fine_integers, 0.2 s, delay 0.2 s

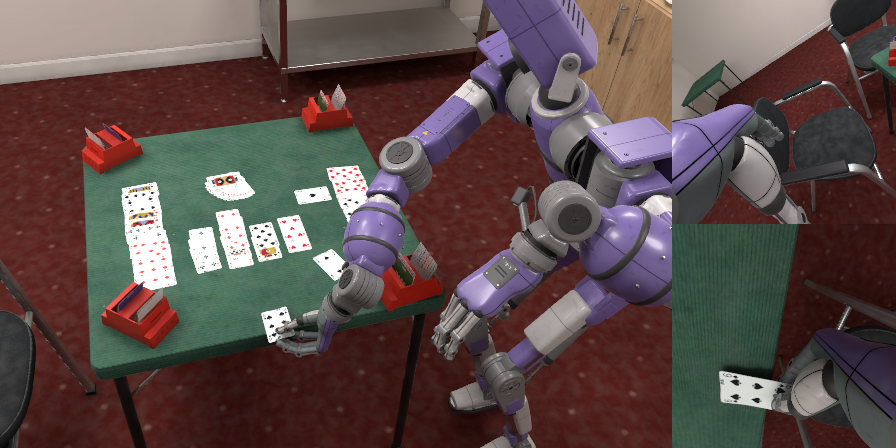R 648 56 11, 87 -36 -32, -24 27 -93, 0, tips 15 40 125, 21 51 126, 4 53 126, -13 50 122. L 439 389 362, 0 0 -100, -98 -21 0, 96, tips 15 12 123, 21 -106 124, 4 -106 125, -13 -107 122. Camera 835 935 1131, -23 -70 -67, -96 28 3
64807,5554,1057,-10261,18296,-11781,0,1494,3966,12493,2104,5135,12561,409,5282,12576,-1254,4969,12214,43927,38886,36188,24394,-19789,-20,9600,1509,1200,12308,2106,-10571,12422,400,-10625,12528,-1251,-10686,12156

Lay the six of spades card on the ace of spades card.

64757,4679,4668,-10263,18300,-11770,43,1603,5088,12016,2041,4528,12301,404,4973,12330,-1243,4709,12193,43925,38885,36191,24397,-19788,-20,9600,1509,1200,12308,2106,-10571,12422,400,-10625,12528,-1251,-10686,12156
